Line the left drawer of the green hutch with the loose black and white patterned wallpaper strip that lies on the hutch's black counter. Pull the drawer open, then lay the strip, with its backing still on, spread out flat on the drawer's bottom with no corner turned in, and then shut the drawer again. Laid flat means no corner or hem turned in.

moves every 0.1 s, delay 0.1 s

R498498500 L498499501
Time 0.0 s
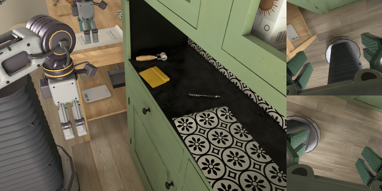C540 R455607358501600500537500407112e382565291 L446605474500600500537500407112e373555544

R499499500
R500500500
R502502500500501499500 L499498500
R504504499499502498500e505506499
R506507499499503498500e507508499
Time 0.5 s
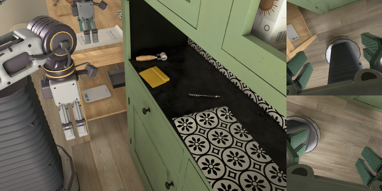C540 R456608358501600500536500407112e382565291 L446605474500600500537500407112e373555544

R508510499499503497500e508510499
R510512498499504497500e508511499
R511513498499504496500e509513499
R513516498499505495500e509514499
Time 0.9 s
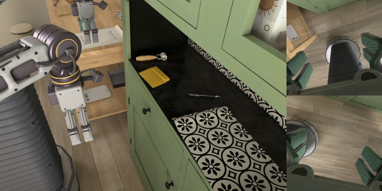C540 R461613357505600499530497405112e385569290 L446605474500600500537500407112e373555544

R515518499499505494500e511515500
R516521499498505495500e513517500
R518522500498505494500e514517501
R518524501498506493500e513518501
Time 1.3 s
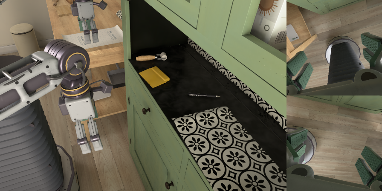C540 R468622356512599496523493403112e389575290 L446605474500600500537500407112e373555544

R519524503499506492500e512519501
R519526505499505492500e514522502
R519527507498504491500e515522503
R520528509498504491500e516522504
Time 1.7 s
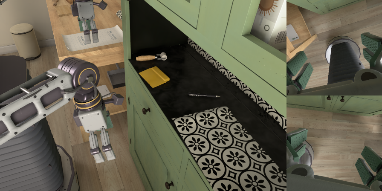C540 R476632357520598494515490402112e393581291 L446605474500600500537500407112e373555544

R520528512499504490500e516522505
R519528514500503490500
R517527517500502490500
R517526520500501489500e516524508
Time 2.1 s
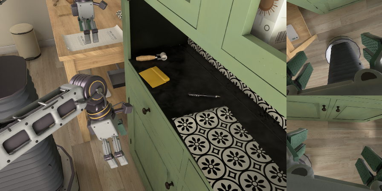C540 R485645362532594491508487401112e399590293 L446605474500600500537500407112e373555544

R516525524501501488500e516522509
R514523527501500488500e516520510
R512523530501498488500
R511520532502497488500
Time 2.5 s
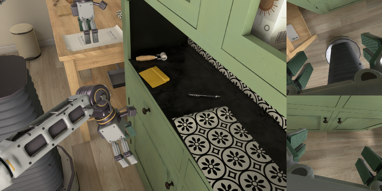C540 R492657371546588491504487401112e405599296 L446606474500600500537500407112e373555544

R509519534503497489500e515520513
R507517536503496489500e515519514
R506513538503495489500e515518515
R503512538503495489500e514517515
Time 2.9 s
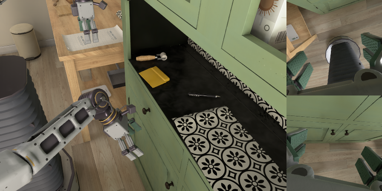C540 R497666387561579497508490401112e413610304 L446605474500600500537500407112e373555544

R502510538504495489500e513516515
R500508538504494489500e513513515
R498505538504493490500e512513515
R496504538504493491500e511513515
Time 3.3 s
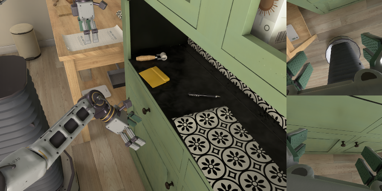C540 R498671401571570505513493401112e417614308 L446605474500600500537500407112e373555544

R495503536504493492500e511510515
R494502534504493492500e510509514
R492501532503494492500e509509513
R491500529503494493500e508508513
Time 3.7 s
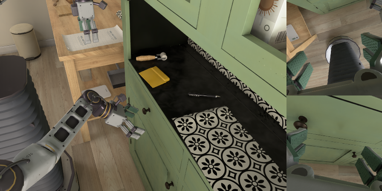C540 R497673417578560516522497403112e421618314 L446605474500600500537500407112e373555544

R492499528503494494500e507507511
R491500526503494495500e507506511
R492499522503495496500e506505509
R493498518502495496500e505504508
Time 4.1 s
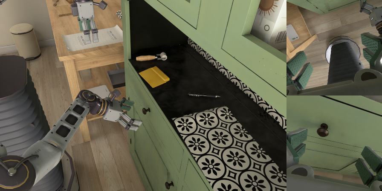C540 R494674429581552525530499405112e424621319 L446605474500600500537500407112e373555544

R493498515502496497500e504503507
R494498512502497498500e503502506
R495498509501498498500
R497499505
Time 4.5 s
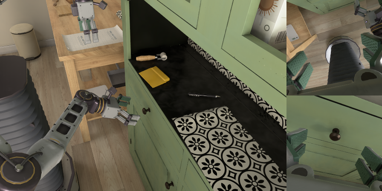C540 R491674435582548531536500407112e426622322 L446605474500600500537500407112e373555544

hold
hold
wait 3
R498497500
hold
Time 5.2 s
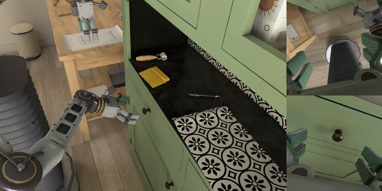C540 R491674436582547532536500407112e426623322 L446605474500600500537500407112e373555544

hold
hold
R502500501501498498500
R506502502502496495486
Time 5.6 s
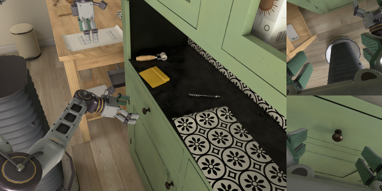C540 R490673436582547533537500407112e426623322 L446605474500600500537500407112e373555544

R512505503504495492500
R516507505506493489467
R518508505506491488500
R517508505506491488481
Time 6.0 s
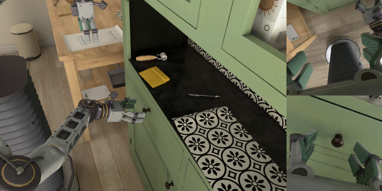C540 R498677438584532544546501411078e424626321 L446605474500600500537500407112e373555544

R512506504505493490500
R507504503503496493500
hold
R500499500500499499500
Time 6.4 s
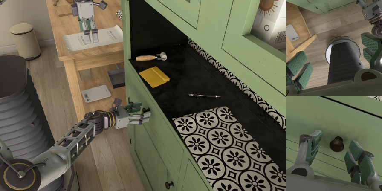C540 R502680439583521551552500415064e422630322 L446605474500600500537500407112e373555544

hold
hold
R500498501
R502498502
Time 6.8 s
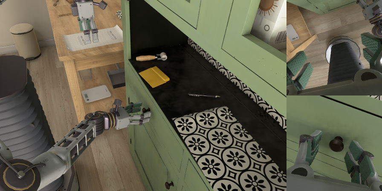C540 R502680439583521552553500415064e422630322 L446605474500600500537500407112e373555544

R503498503e505499505
R504498503
R504498502
R504498502
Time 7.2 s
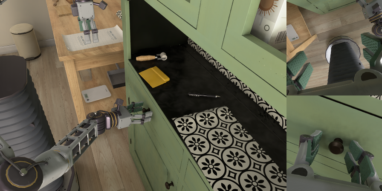C540 R504680440583521552553500415064e423629323 L446605474500600500537500407112e373555544

R499498500
hold
hold
hold
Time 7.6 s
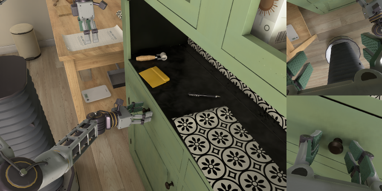C540 R504680440583521551553500415064e423629323 L446605474500600500537500407112e373555544

hold
R499498501
R499498501500500500460
R499498501500500500460
R499498501500500500461
hold
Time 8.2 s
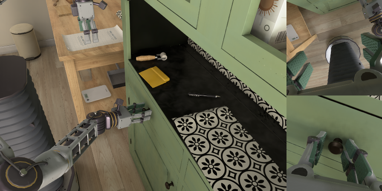C540 R504680440583521551552500415036e423629323 L446605474500600500537500407112e373555544

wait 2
R497499501500499500492
R495499501
R489499498
R477499494
R466499490
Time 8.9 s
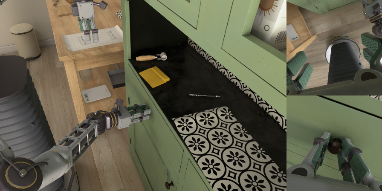C540 R503680439583521551552500415029e423629322 L446605474500600500537500407112e373555544

R457498486
R452498484500500500500e486492481
R450498483e486490480
R450498483e486491482
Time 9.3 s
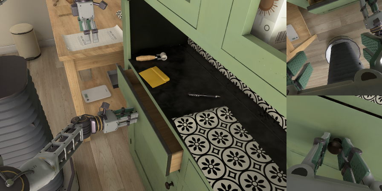C540 R485680432583521551552500415029e416626312 L446605474500600500537500407112e373555544

R451498483
R450498483
R451498483
R451497483
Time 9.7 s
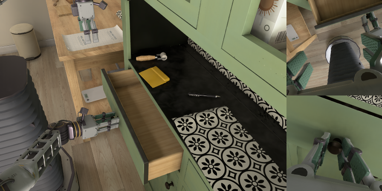C540 R467680425583521551552500415029e410623307 L446605474500600500537500407112e373555544

R453497483
R457497485
R466497488
R476497492
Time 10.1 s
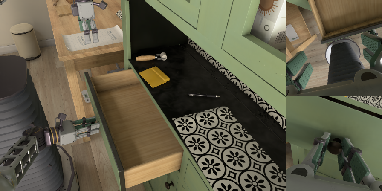C540 R446680417583521551553500415029e403619300 L446605474500600500537500407112e373555544

R485497495
R491497497
hold
hold
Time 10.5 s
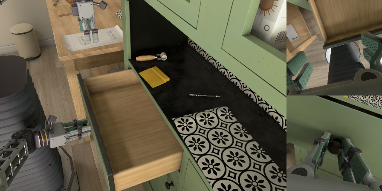C540 R441680415583521551553500415029e402619299 L446605474500600500537500407112e373555544

R498497500
hold
R499498500
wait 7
R499499500500500500529
hold
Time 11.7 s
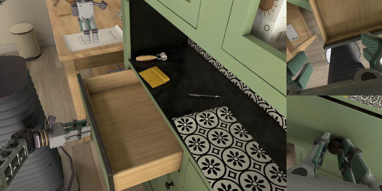C540 R441680415583521552553500415029e402618299 L446605474500600500537500407112e373555544

hold
hold
hold
hold
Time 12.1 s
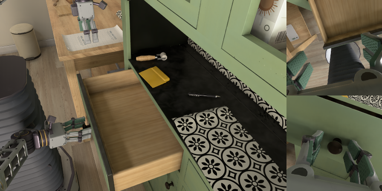C540 R441680415583521552553500415058e402618299 L446605474500600500537500407112e373555544

R499498501
R498492501501498498500
R498484500503494496500
R498473497505490493500
R499463494505486490495
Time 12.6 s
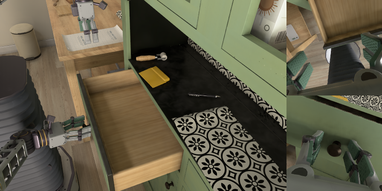C540 R441677415582518555556500417058e401616298 L446605474500600500537500407112e374555544

R501460487500484488500
R505463480495485487481
R509465476492487486500
R512468473489489486500
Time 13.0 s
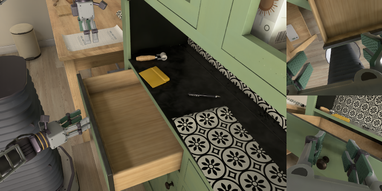C540 R442662410570505571571491430045e395596291 L446605474500600500537500407112e373555544

R514470471487491487485
R519472471485494487500
R524476474484499488487
R529484479484506491500e482484500
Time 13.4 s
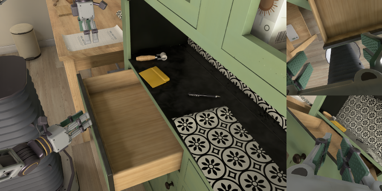C540 R449649397561507579575464445024e383573289 L446605474500600500537500407112e373555544

R532490484484511493497e486500497
R530494489486513494500
R525495492489513495500
R523497493489512496496
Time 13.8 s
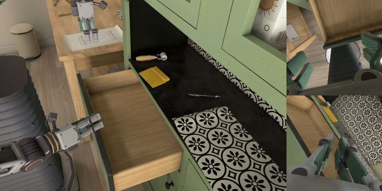C540 R463645390573517566562442447014e378571288 L446605474500600500537500407112e373555544

R524497493489513496500
R525497493489513496500e519506503
R526497492488514496500e524506505
R530497491486516496500e527512505
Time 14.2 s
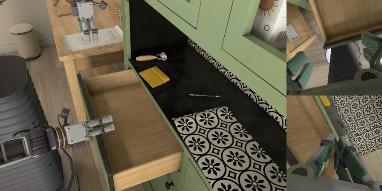C540 R475643386585521549548430447010e384573289 L446605474500600500537500407112e373555544

R534496489485517495497e527524505
R537497487483519494500e528536504
R537497487483519494495e526547504
R539497487483517497500
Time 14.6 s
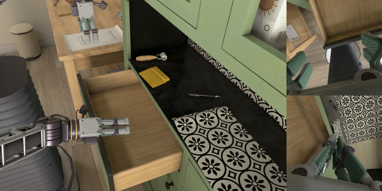C540 R490642382595521522529416455003e395585291 L446605474500600500537500407112e373555544

R543497487484513501500
R547500486485507506500
R551500486487501511500
R549501487490498514500
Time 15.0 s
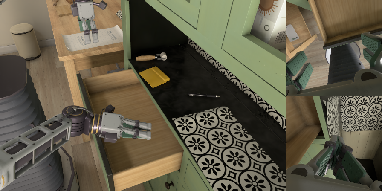C540 R507641377597525503525408469000e401598294 L446605474500600500537500407112e373555544

R547500488491497514500
R544501489492496514500
R542501490492496514500
R542501490492496514500
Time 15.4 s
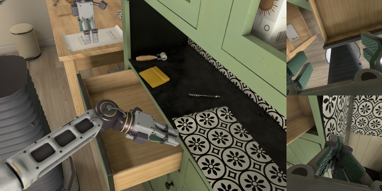C540 R529642371590544501543411483000e407606299 L446605474500600500537500407112e373555544

R542502491492496514500
R542504492493496512500
R537507495495496509500
R529511498496498506500
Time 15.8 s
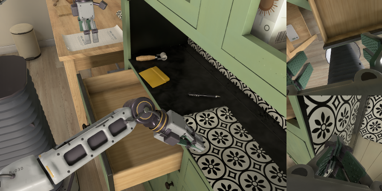C540 R550643366579561500561421497000e421615313 L446605474500600500537500407112e373555544

R519512500498499503500
R510510501
R505505501
R501502502
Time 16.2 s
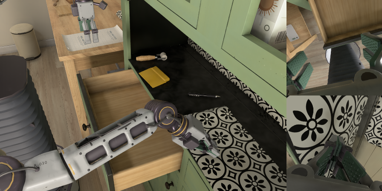C540 R558648365576565500565424499000e425617318 L446605474500600500537500407112e373555544

hold
hold
hold
R499499501
R499501501
